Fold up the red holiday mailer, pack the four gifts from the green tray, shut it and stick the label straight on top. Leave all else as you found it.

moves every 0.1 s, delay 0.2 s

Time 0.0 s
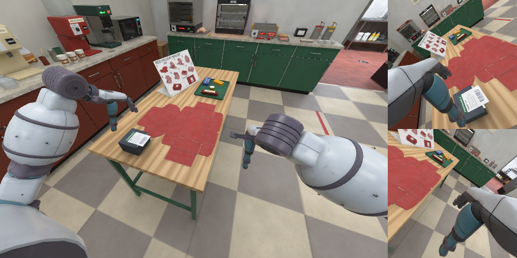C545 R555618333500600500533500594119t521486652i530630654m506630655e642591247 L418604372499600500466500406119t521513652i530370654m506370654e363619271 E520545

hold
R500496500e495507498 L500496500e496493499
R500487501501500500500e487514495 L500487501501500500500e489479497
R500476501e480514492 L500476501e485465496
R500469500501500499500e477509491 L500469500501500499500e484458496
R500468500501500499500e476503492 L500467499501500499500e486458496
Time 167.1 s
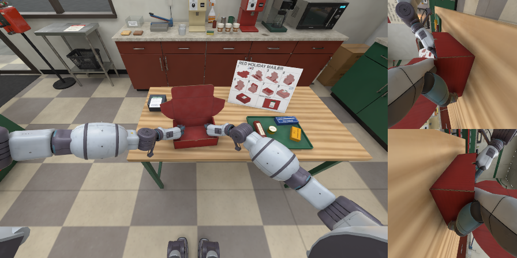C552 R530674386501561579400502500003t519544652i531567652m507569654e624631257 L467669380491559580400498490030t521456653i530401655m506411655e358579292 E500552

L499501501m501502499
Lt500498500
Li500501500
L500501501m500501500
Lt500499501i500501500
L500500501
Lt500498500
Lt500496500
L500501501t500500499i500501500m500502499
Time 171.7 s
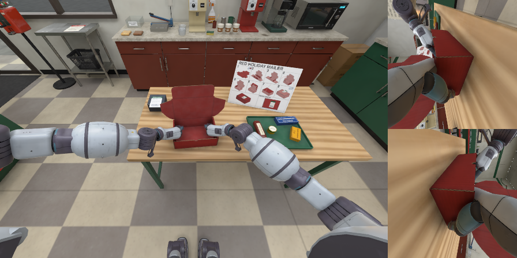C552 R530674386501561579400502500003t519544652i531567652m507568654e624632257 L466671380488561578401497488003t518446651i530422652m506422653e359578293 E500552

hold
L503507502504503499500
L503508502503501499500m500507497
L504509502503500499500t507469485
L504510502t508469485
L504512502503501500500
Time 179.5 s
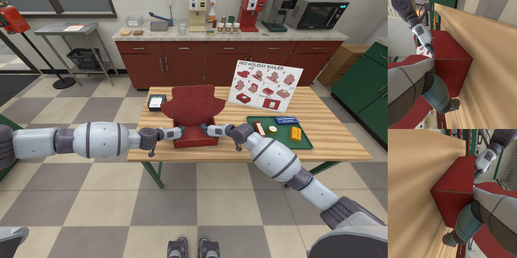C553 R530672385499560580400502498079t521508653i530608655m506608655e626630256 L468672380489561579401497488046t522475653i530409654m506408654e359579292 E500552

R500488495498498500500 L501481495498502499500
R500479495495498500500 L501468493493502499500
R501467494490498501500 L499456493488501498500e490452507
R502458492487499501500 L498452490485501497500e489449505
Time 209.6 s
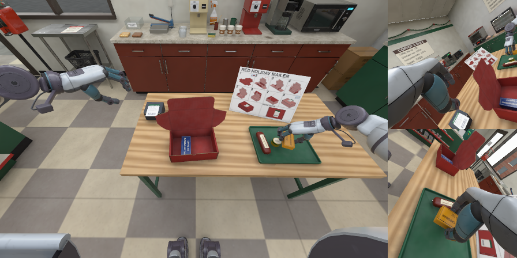C553 R623654349505599513406500534048t522523653i530591655m506592654e669570232 L426585359535586537439551440046t522475653i530409654m506408654e328542231 E500552

R442493499500493500500
R441493499500493501500
R442493500500493501500
R442493500500493501500e486525523
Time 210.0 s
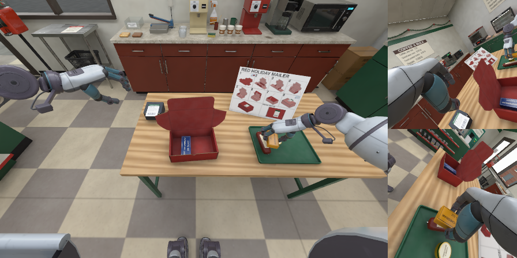C553 R599651349504599514403501525048t522523653i530591655m506592654e665580238 L426584359534586537438551440046t522475653i530409654m506408654e328542231 E500552

R442493500500493501500
R442494500500493501500
R442495500500493501500
R442496500500494500500
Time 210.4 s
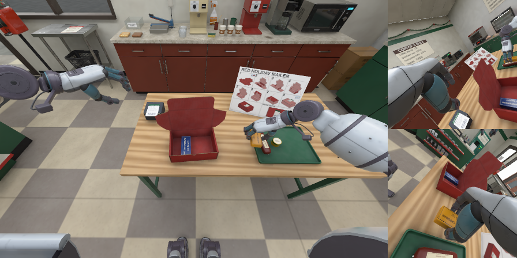C553 R576648349502599514401500515048t522523653i530591655m506592654e659591248 L426584359534586537438551440046t522475653i530409654m506408654e328542231 E500552

R442496500500494500500
R441497499500494500500
R441498499500494501500
R442500500500494501500
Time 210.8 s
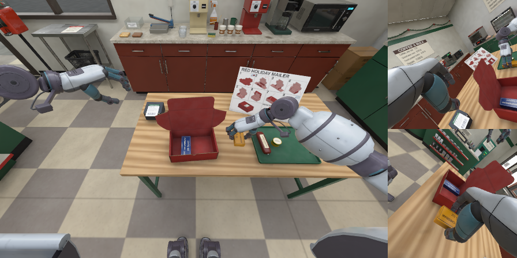C553 R552647349501599514400500506048t522523653i530591655m506592654e648603260 L426584359534586537438551440046t522475653i530409654m506408654e328542231 E500552

R442501500500494500500
R442501500500494500500
R442502500500495500500
R447510500500495501500
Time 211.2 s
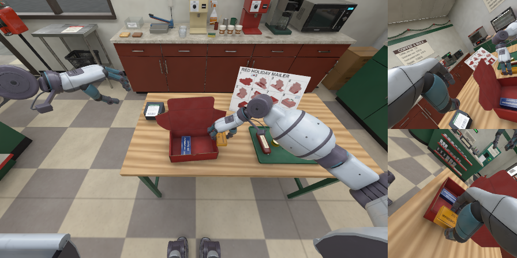C553 R529647349500599514400500498048t522523653i530591655m506592654e634612273 L426584359534586537438551440046t522475653i530409654m506408654e328542231 E500552

R455520500500496501500
R473532500
R490539500500499500500
R500540499
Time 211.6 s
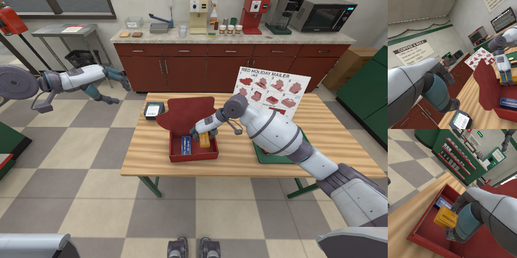C553 R509653349499599514400500492048t522523653i530591655m506592654e621620280 L426585359534586537439551440046t522475653i530409654m506408654e328542231 E500552

R502537499
R501529500
R500522500
R500514500
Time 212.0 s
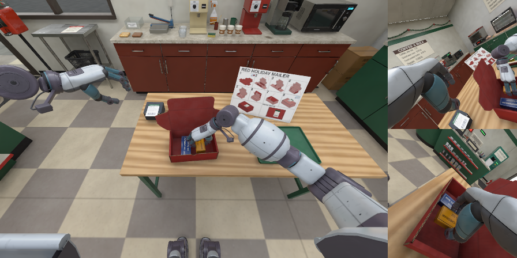C553 R508668349499599513400500491048t522523653i530591655m506592654e619624276 L426584359535586537439551440046t522475653i530409654m506408654e328542231 E500552

R501511499
R501509500
hold
R501508500
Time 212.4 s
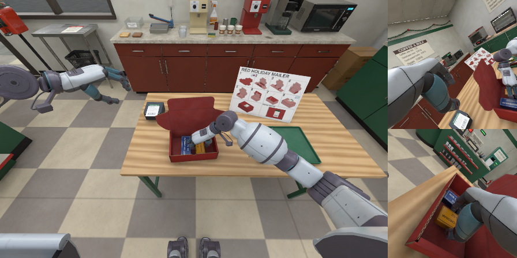C552 R507672350497599514400498491048t522523653i530591655m506591654e619625275 L426584359535586537439551440046t522475653i530409654m506408654e328542231 E500552

hold
Rt499509499
R502506500
R502504500
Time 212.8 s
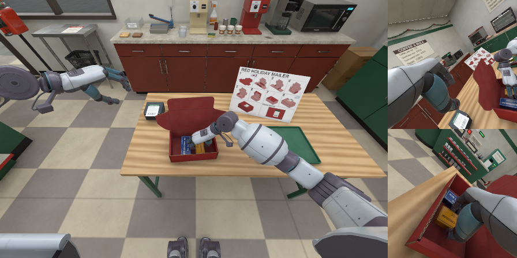C552 R507672349496599515400497491048t522523653i530591655m505591654e620625274 L426585359535586537439551440046t522475653i530409654m506408654e328542231 E500552

R503502501
R504501501t501509499i500495499
R505501501
R505503500
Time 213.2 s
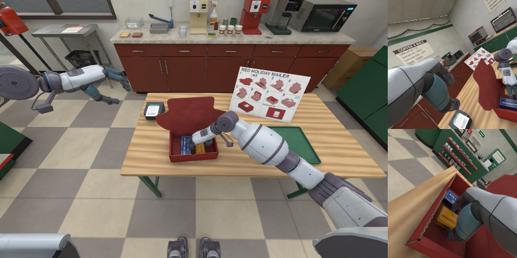C552 R508672349496599514400498491048t521523653i530591655m506592654e620625274 L426585359535586537439551440046t522475653i530409654m506408654e328542231 E500552

R504505500
R502506500
R501507500
R500506500
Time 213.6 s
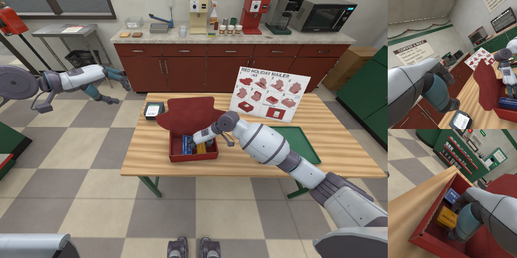C552 R509672349497599514400498491048t522523653i530591655m506591654e621625274 L426584359535586537439551440046t522475653i530409654m506408654e328542231 E500552

hold
hold
hold
R500502500
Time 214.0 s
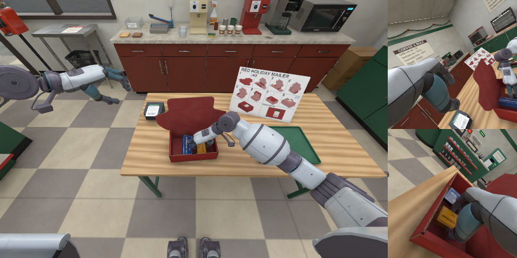C552 R509673350496599514400498491048t522522653i530590655m506591654e621625274 L426584359535586537439551440046t522475653i530409654m506408654e328542231 E500552

R500499500
R499496500
R499492500
R500490500
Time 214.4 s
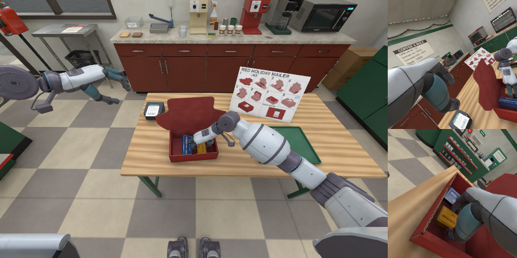C553 R510672349498599514400499491048t522523653i530591655m506591654e621624274 L426584359535586537439551440046t522475653i530409654m506408654e328542231 E500552

R500490500
R500495500
R500498500
hold
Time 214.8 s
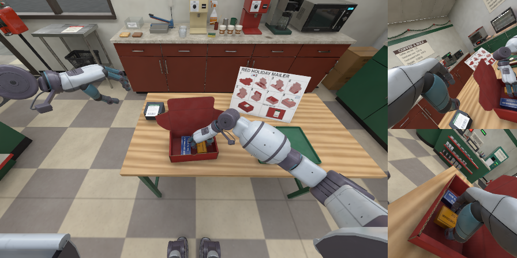C552 R510669349499599514400500491048t522523653i530591655m506591654e621623276 L426584359535586537439551440046t522475653i530409654m506408654e328542231 E500552

hold
hold
R500503500
R500506500
R500509499
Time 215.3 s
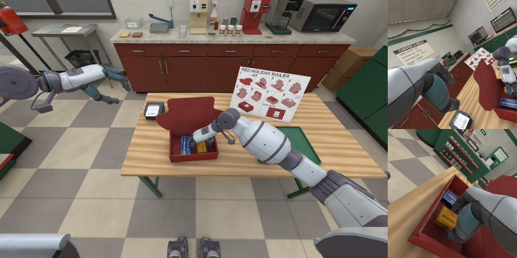C553 R510669349499599514400500491048t522523653i530591655m506591654e621623276 L426584359535586537439551440046t522475653i530409654m506408654e328542231 E500552

R500509499t501510499
R500508500
R500507500
hold
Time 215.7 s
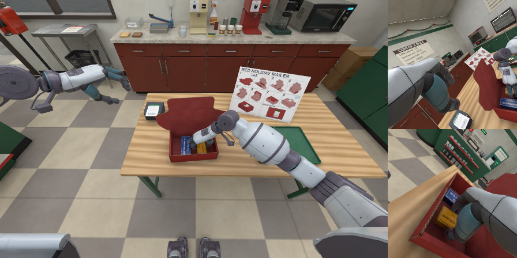C553 R510672349499599514400500491048t522523653i530591655m506591654e620624275 L426584359535586537439551440046t522475653i530409654m506408654e328542231 E500552

R500502500
hold
hold
hold
Rt501505500i500497500m500498500
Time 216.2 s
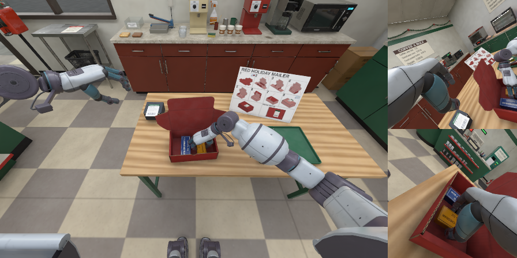C553 R510673349499599514400500491048t522523653i530591655m506592655e620625274 L426584359535586537439551440046t522475653i530409654m506408654e328542231 E500552

Rt500501500i500499500m500499500
R500498500t500499500i500501500m500501500
R500496500
R500487500t500499500i500501500m500502500
R500476500t500499500i500502500
R500462500t500495500i500506500m500505500
R501453499t500493500i500509500m500508500
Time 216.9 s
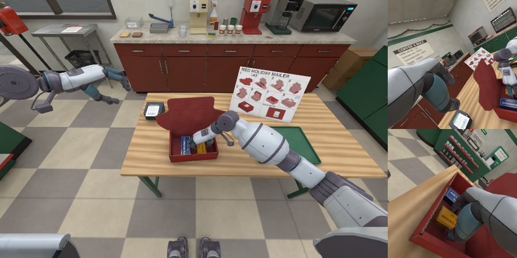C553 R510670349499599514400500491051t522521653i530592655m506593655e621623275 L426584359535586537439551440046t522475653i530409654m506408654e328542231 E500552

R510450500t499494500
R523456500499501500500t499497500i500504500
R539472501498501500500
R550488500497501500500
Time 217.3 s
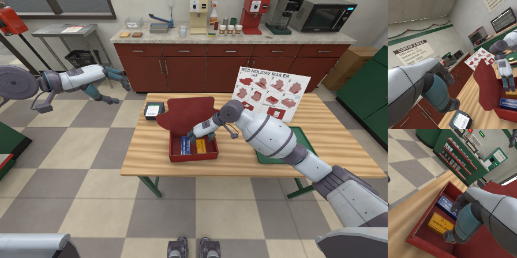C553 R512652349499599514400500491066t522515653i530601655m506601655e626617279 L426584359535586537439551440046t522475653i530409654m506408654e328542231 E500552

R557497500497501500500
R558499500497501499500
R557499501497501499500
R557501501497501499500
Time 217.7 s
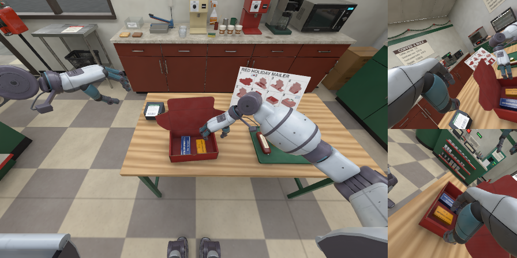C553 R532646349499599511400500493067t521514653i530601655m506601655e639608271 L426584359535586537439551440046t522475653i530409654m506408654e328542231 E500552

R557502500497501500500
R557504500498501500500
R556507499498501499500
R556508499497502499500
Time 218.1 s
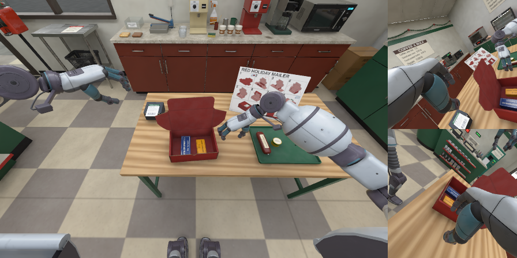C553 R555647349499600508400499494067t521514653i530601655m506601655e650600261 L426584359535586537439551440046t522475653i530409654m506408654e328542231 E500552

R556509499
R556511499497501499500
R555512499497501499500
R554512499
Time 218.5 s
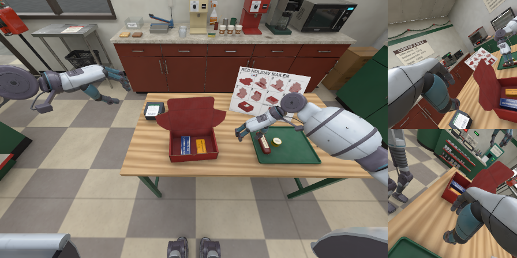C553 R577650349499600505400500496067t521514653i530601655m506601655e657593252 L426584359535586537439551440046t522475653i530409654m506408654e328542231 E500552

R552511499498501499500
R546510499498501499500
R534507500e505491496
R522505500499501499500e503493498
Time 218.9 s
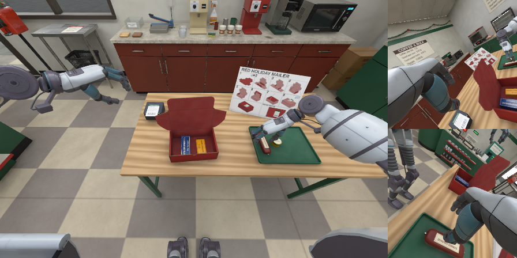C553 R599655348500600501400500497067t521514653i530601655m506601655e660588247 L426584359535586537439551440046t522475653i530409654m506408654e328542231 E500552

R510502500e502496499
hold
hold
hold
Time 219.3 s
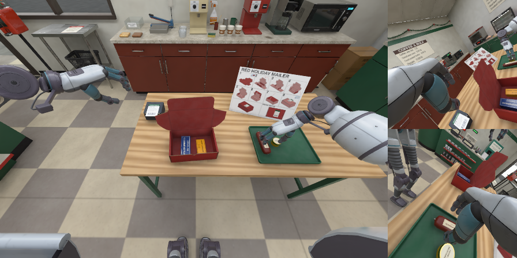C553 R607657348500600500400500498067t521514653i530601655m506601655e661587247 L426584359535586537439551440046t522475653i530409654m506408654e328542231 E500552

R500500500
R499503502500499500500t500505500i500497500m500496500
R498505505t500503500i500499500m500499500
R496511512500498500500t500506500i500497500m500498500
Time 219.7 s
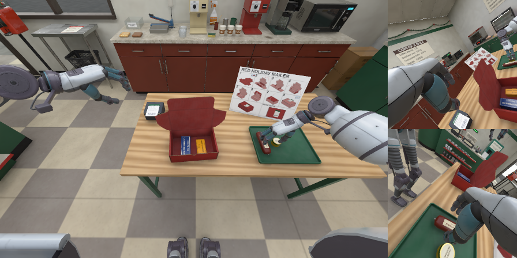C553 R607657348501600500400501498066t521514653i530601655m506601655e661587247 L426584359535586537439551440046t522475653i530409654m506408654e328542231 E500552

R495517520500497500500t500502500m500498500
R494524521499496500500t500501500m500499500
R496527516500497500500t500504499i500496499m500497499
R499525508t500500499i500499500m500499500
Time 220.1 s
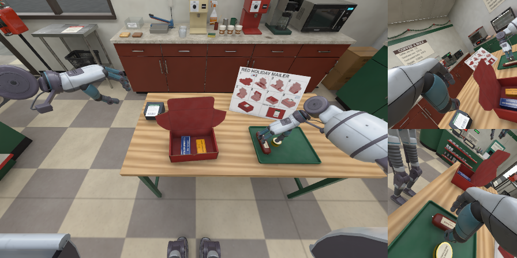C552 R605662354500600500400500495059t522519654i530598655m506598655e656594254 L426584359534586537439551440046t522475653i530409654m506408654e328542231 E500552

R504520502t500503500i500497500m500498500
R505514500t500498500i500500501
R503511499
R501508500
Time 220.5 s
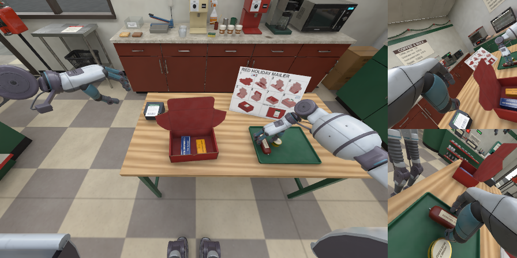C553 R605671357500600500400500493055t522521653i530596655m506597655e652598256 L426584359535586537439551440046t522475653i530409654m506408654e328542231 E500552

R500505500i500500499
hold
hold
Rm500501500
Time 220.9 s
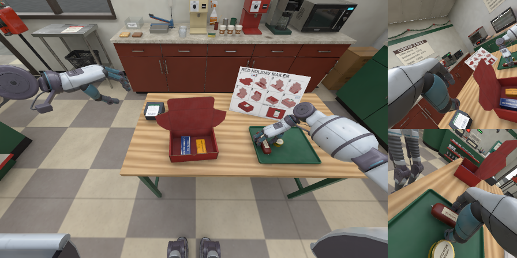C553 R606674357500600500400500493056t522520653i530596655m506596654e652599256 L426584359535586537439551440046t522475653i530409654m506408654e328542231 E500552

Rt500502500i500499500m500498500
Rt500505500i500496500m500495500
hold
Rt500504500i500496500m500495500
Rt500504500i500496500m500501500
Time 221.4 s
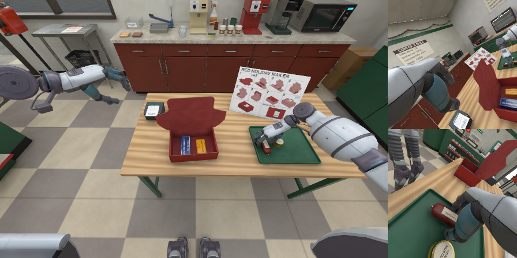C553 R606674356500600500400500493049t522523653i530593654m506592655e652599256 L426584359535586537439551440046t522475653i530409654m506408654e328542231 E500552

Ri500496500m500501500
Rt500503500i500496500m500502500
Rt500503500i500501500
Ri500499500m500498500
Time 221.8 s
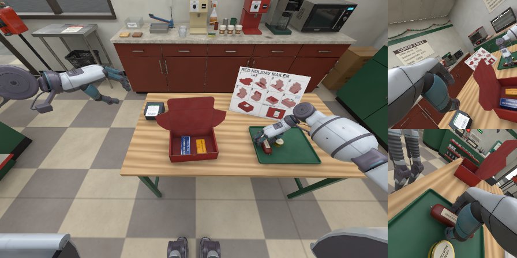C553 R606674357500600500400500493045t522526653i530590654m506593655e652599256 L426584359535586537439551440046t522475653i530409654m506408654e328542231 E500552

Rt500507499i500496499m500496499
Rt500510498i500492499m500495499
hold
R500499500t501510498i500492499m500496499
R500493500
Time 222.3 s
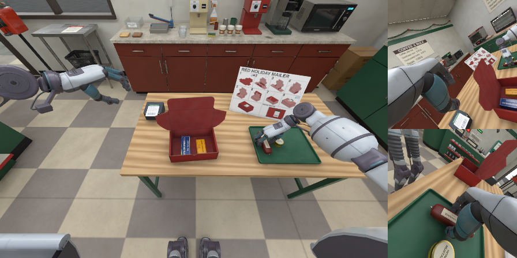C553 R606674356500600500400500493040t521529653i530589654m506590654e652599256 L426584359535586537439551440046t522475653i530409654m506408654e328542231 E500552

R500485500i500492499
R500471500t501510499
R501463500499500500500
R500466500e507484501
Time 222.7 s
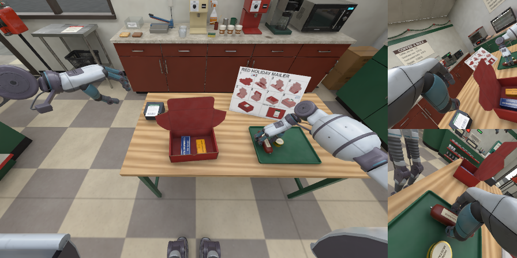C553 R606668356500600500400500493039t521529653i530588655m506589654e653597255 L426584359535586537439551440046t522475653i530409654m506408654e328542231 E500552

R500477500
R500489500
hold
hold
